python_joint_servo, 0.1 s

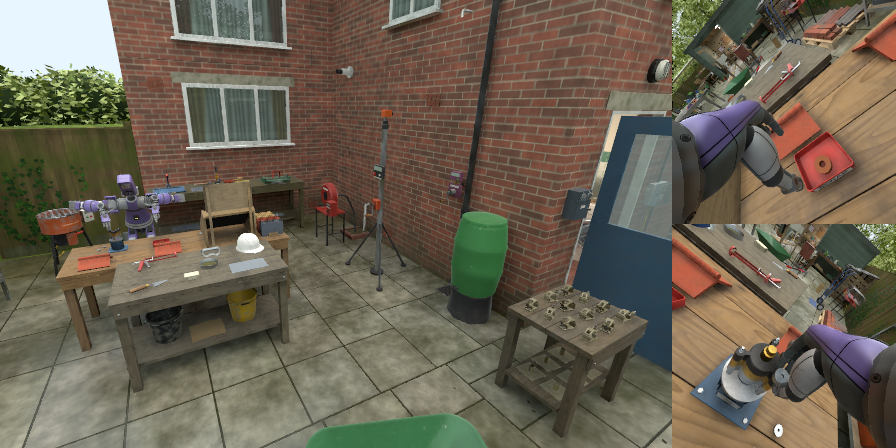R joints 149 62 -106 128 72 -70 63, 492 -177 975, 1 0 -100, 99 14 1, 20, tips 15 29 124, 24 64 125, 6 64 125, -10 40 66. L joints 138 66 -87 127 69 -85 60, 495 231 1003, 3 9 -100, -100 -1 -3, 49, tips 15 -3 124, 15 -90 125, 6 -44 74, -10 -40 66. Torso joints 335. Base. Camera 4045 544 2097, -85 40 -34, 42 91 1
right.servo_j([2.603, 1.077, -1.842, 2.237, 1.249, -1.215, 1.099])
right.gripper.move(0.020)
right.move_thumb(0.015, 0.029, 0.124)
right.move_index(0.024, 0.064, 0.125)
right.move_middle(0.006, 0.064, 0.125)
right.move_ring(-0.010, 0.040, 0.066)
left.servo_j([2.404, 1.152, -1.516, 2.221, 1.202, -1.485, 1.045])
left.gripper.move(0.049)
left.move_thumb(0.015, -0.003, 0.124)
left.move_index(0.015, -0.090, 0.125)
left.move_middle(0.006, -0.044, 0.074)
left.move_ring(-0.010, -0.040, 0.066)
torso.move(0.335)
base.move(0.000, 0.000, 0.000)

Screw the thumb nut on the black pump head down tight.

right.servo_j([2.603, 1.012, -1.838, 2.244, 1.211, -1.346, 1.343])
right.gripper.move(0.004)
right.move_thumb(0.016, 0.041, 0.121)
right.move_index(0.023, 0.061, 0.124)
right.move_middle(0.006, 0.058, 0.123)
right.move_ring(-0.010, 0.040, 0.063)
left.servo_j([2.404, 1.153, -1.517, 2.219, 1.202, -1.483, 1.043])
left.move_index(0.015, -0.091, 0.125)
